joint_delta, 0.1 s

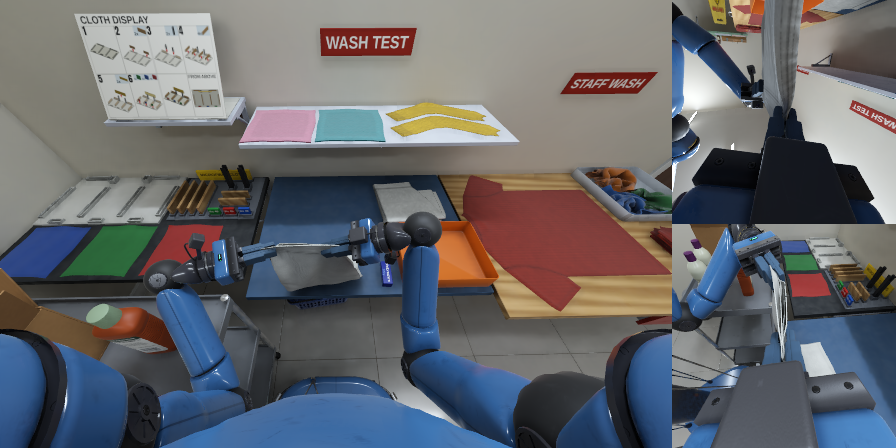R joints -7 12 134 65 -106 -46, 414 20 1115, 8 89 -45, 98 0 18, 9. L joints 31 -2 132 94 -100 122, 411 159 1121, 35 -93 -6, 93 34 15, 7. Torso joints 657. Base. Head 0 50. Camera 108 0 1578, 64 0 -77, 0 -100 0

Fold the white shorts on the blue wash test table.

R495534511485450534496 L497477487523529485499 B500500500
